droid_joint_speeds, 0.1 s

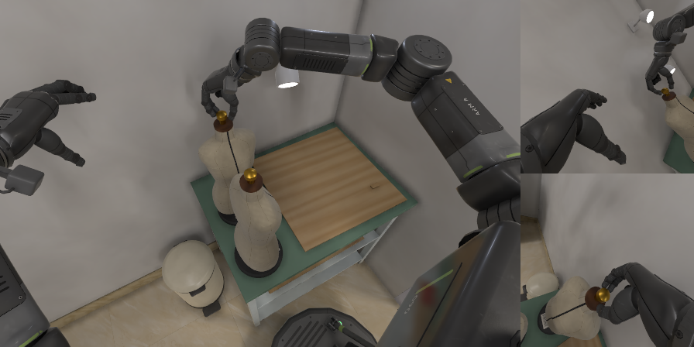R joints 102 33 -90 77 80 -64 27, 620 -139 1187, 4 -1 -100, 94 35 4, 31, tips 15 23 125, 24 70 125, 6 69 125, -10 40 62, -22 40 56. L joints 79 27 -30 63 88 -69 -32, 644 144 1317, 33 -47 -82, -47 67 -57, 96, tips 15 12 123, 21 -106 124, 4 -106 125, -13 -107 122, -28 -104 102. Torso joints 388. Base. Camera 164 170 1640, 44 -41 -80, -72 -70 -3

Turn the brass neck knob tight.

[-0.30, -0.21, 0.54, -0.85, 1.09, -0.35, -2.55, 0.68, 0.000, 0.000, 0.000, 0.000, 0.000, 0.000, 0.000, 0.000, 0.000, 0.001, -0.002, 0.011, -0.003, 0.002, 0.013, 0.00, 0.00, 0.00, 0.00, 0.00, 0.00, 0.00, 0.00, 0.000, 0.000, 0.000, 0.000, 0.000, 0.000, 0.000, 0.000, 0.000, 0.000, 0.000, 0.000, 0.000, 0.000, 0.000, 0.000, 0.000, 0.000, 0.00]
